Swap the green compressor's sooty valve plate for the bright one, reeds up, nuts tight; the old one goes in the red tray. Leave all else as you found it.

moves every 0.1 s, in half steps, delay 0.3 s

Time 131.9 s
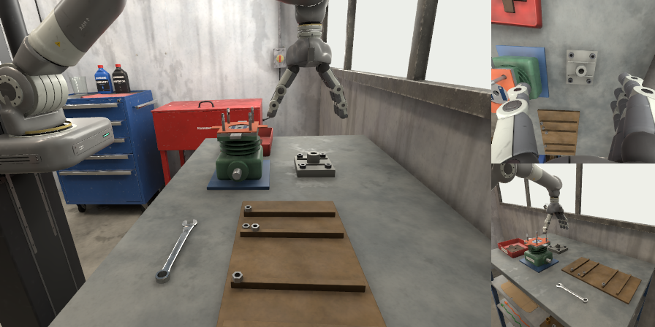C520 R544534443499600500600501491152t500407676i530590678m500590678r470591678e448448422

R510552502
R504524501
hold
hold
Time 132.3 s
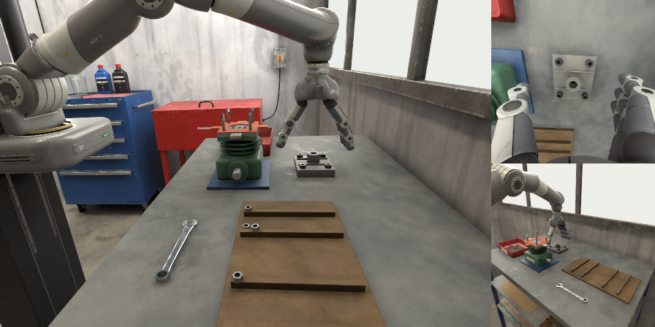C520 R550554444500600500600500492152t500407676i530590678m500590678r470591678e456460422

hold
R500512498t500503500i500497500m500497500r500496500
R500524498t500512500i500488500m500488500r500488500
R500530500i500488500m500488500r500488500
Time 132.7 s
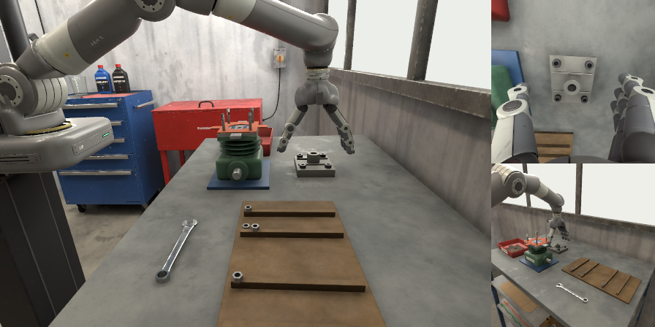C520 R550556444500600500600500492152t500407676i530590678m500590678r470591678e457461422

R500528500t500510499i500489499m500489499r500489499
R500530500t500508500i500489500m500489500r500489500
R500530500t500507500i500490500m500490500r500495500
R498526500t500506500i500495500m500495500r500495500
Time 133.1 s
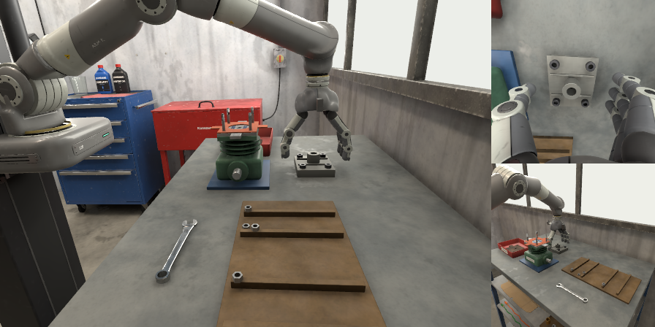C520 R550561444500600500600500492137t500418676i530578678m500578678r470578678e458463422

R500522500t500507499i500497500m500497500r500496500
R500514500t500498500r500497500
Rt500499499
R500498500500500500500t500499500r500499500
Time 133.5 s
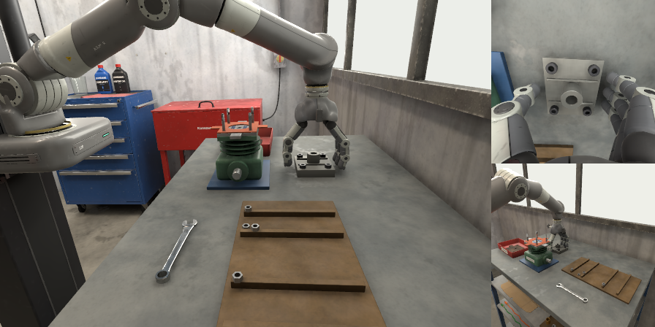C520 R550567443500600500600500492119t500426676i530568678m500568678r470570678e459465421

Rt500506500i500497500m500497500r500497500
Rt500504500i500499500m500499500r500499500
Rt500505500i500498500m500498500r500498500
Rt500501500i500501500m500501500r500501500
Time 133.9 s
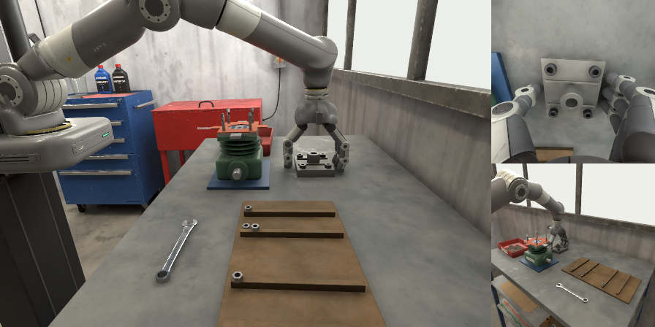C520 R550568444500600500600500492117t500426676i530567678m500567678r470567678e459466421

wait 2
Rt500503500i500497500m500497500r500496500
Rt500512500i500488500m500489500r500488500
Rt500512500m500488500r500488500
Rt500510500i500488500m500488500r500489500
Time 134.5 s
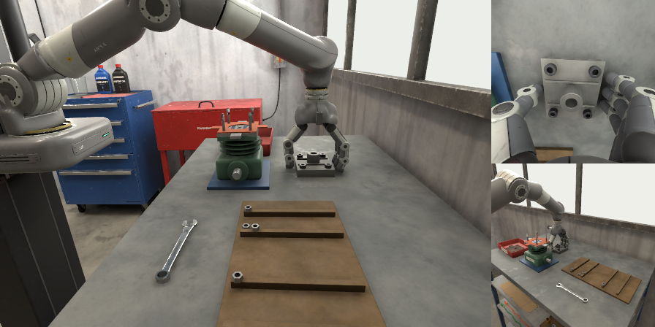C520 R550568444500600500600500492113t500430676i530566678m500566678r470567678e459466421

Rt500499500i500501500m500501500r500500501
Rt500510500i500496500m500497500r500496500
Rt500522500i500491500m500492500r500491500
Rt500525499i500489500m500489500r500488500
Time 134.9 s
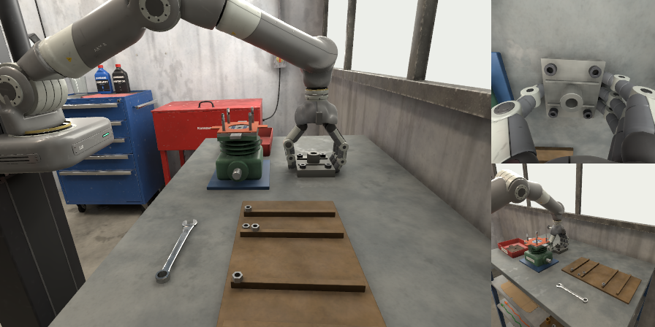C520 R550568444500600500600500492096t500437676i530556678m500556678r470556678e459466421

Rt500529497i500483499m500484499r500483499
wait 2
R500486500
R500472500
R496452499
R488440500
R480420498
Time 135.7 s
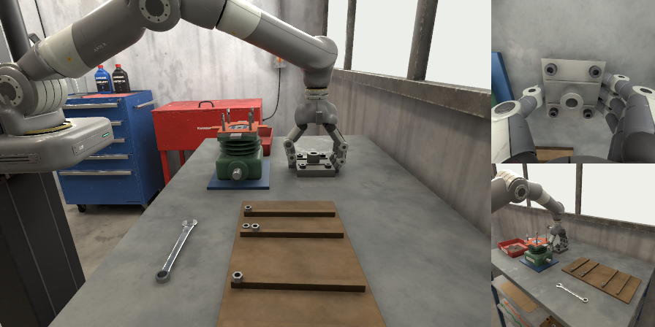C520 R550568444500600500600500492094t500439676i530556678m500556678r470556678e459466421

R474408497
R470402497e465446492
R466402496
R464404496
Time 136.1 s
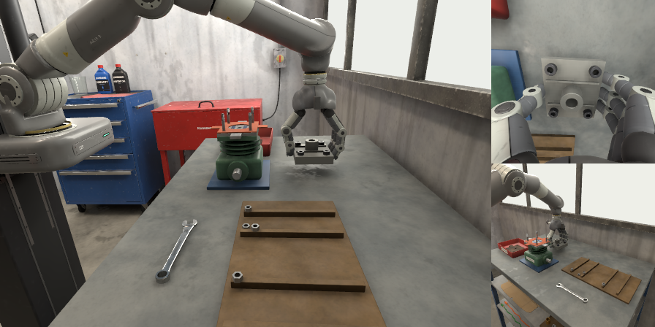C520 R548556443500600500600500492094t500439676i530556678m500556678r470556678e455458421

R458406496
R446414496
R434424494
R422442492
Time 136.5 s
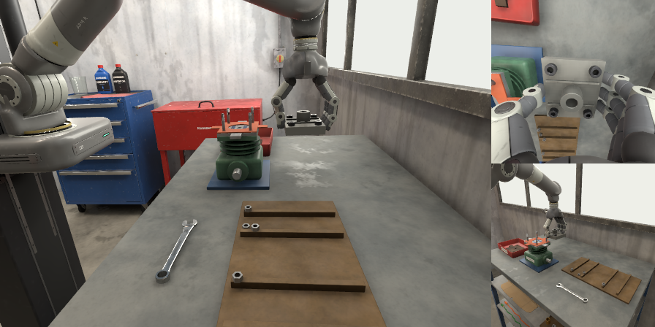C520 R541536443501600500600499492094t500439676i530556678m500556678r470556678e446446420

R410462492
R404480491
R404490491
R416498493
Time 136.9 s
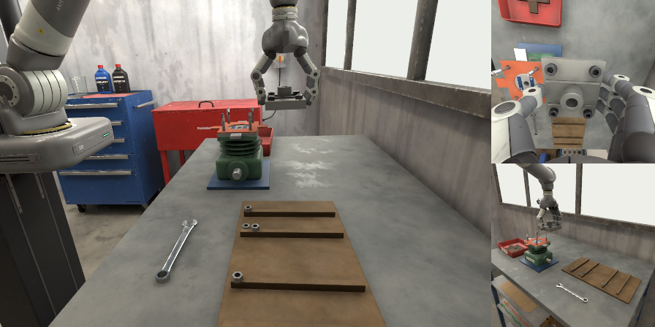C520 R527520441501600500600499492094t500439676i530556678m500556678r470556678e431432419

R430504493e447474501
R450506495e465484500
R468504496
R486498499
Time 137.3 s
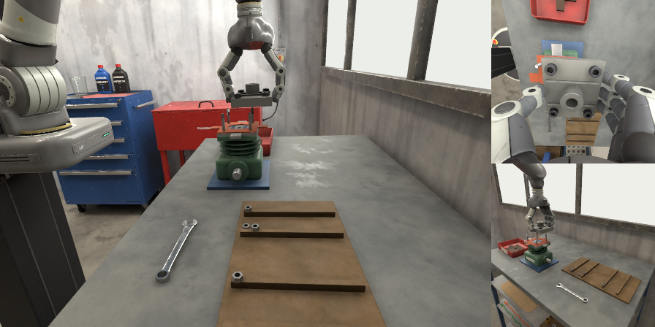C520 R506518440501600500600499492094t500439676i530556678m500556678r470556678e413420420

hold
hold
R500496500
hold
